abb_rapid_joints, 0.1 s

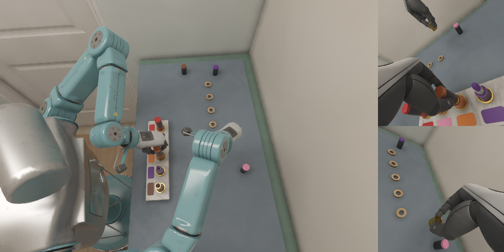R joints 122 12 -82 68 -98 73 -151, 660 1 153, 0 0 -100, 87 50 1, 6, tips 15 32 124, 17 60 125, 7 45 63. L joints 140 21 -93 129 87 -94 115, 431 50 106, -1 0 -100, -99 -16 1, 10, tips 16 -29 124, 15 -62 125, 6 -45 62. Torso joints 147. Base. Camera 501 -217 799, 8 43 -90, 97 -24 -3
T_ROB_R: MoveAbsJ [122.1,12.1,-81.9,67.8,-97.5,72.9,-151.4], vmax, fine, tool0;
T_ROB_R: g_MoveTo 6.0;
T_ROB_R: Set_thumb [14.7,31.8,124.0];
T_ROB_R: Set_index [16.6,60.3,125.4];
T_ROB_R: Set_middle [6.8,45.2,62.9];
T_ROB_L: MoveAbsJ [140.4,21.0,-93.1,128.5,87.3,-93.7,115.1], vmax, fine, tool0;
T_ROB_L: g_MoveTo 10.2;
T_ROB_L: Set_thumb [15.8,-28.6,123.9];
T_ROB_L: Set_index [15.2,-62.4,125.4];
T_ROB_L: Set_middle [6.4,-45.1,62.5];
Set_torso [147.0];
Set_base [0.0,0.0,0.0];

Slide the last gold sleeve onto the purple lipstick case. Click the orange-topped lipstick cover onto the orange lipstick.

T_ROB_R: g_MoveTo 0.0;
T_ROB_R: Set_thumb [15.8,46.1,119.9];
T_ROB_R: Set_index [18.5,45.4,120.3];
T_ROB_R: Set_middle [6.8,45.4,63.0];
T_ROB_L: MoveAbsJ [139.7,20.8,-93.8,129.2,86.2,-93.4,116.0], vmax, fine, tool0;
T_ROB_L: g_MoveTo 0.0;
T_ROB_L: Set_thumb [15.8,-32.5,122.9];
T_ROB_L: Set_index [15.2,-58.4,124.4];
T_ROB_L: Set_middle [6.3,-44.6,63.2];
Set_base [0.0,0.1,0.0];
